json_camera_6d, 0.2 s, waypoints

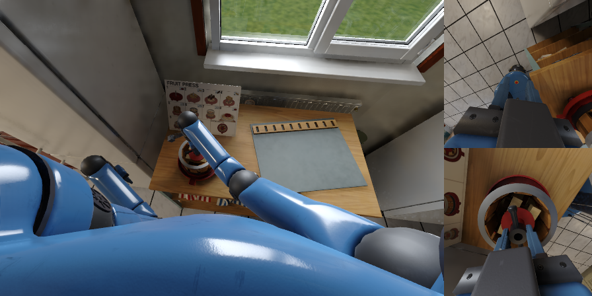R -128 4 844, 1 47 88, 41 80 -44, 35. L -451 170 801, 0 48 88, 67 -65 36, 36. Base. Camera 910, 0 -48 -88
{"right": {"position": [-0.128, 0.004, 0.844], "rotation": [0.910, -0.367, 0.191, 0.414, 0.800, -0.435], "gripper": 0.035}, "left": {"position": [-0.451, 0.170, 0.801], "rotation": [-0.743, -0.587, 0.322, 0.670, -0.650, 0.360], "gripper": 0.036}, "base": [0.000, 0.000, 0.000]}

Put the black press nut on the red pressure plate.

{"right": {"position": [-0.129, 0.005, 0.845], "rotation": [0.909, -0.369, 0.192, 0.416, 0.799, -0.435], "gripper": 0.046}, "left": {"position": [-0.451, 0.170, 0.801], "rotation": [-0.743, -0.587, 0.322, 0.670, -0.650, 0.360], "gripper": 0.036}, "base": [0.000, 0.000, 0.000]}
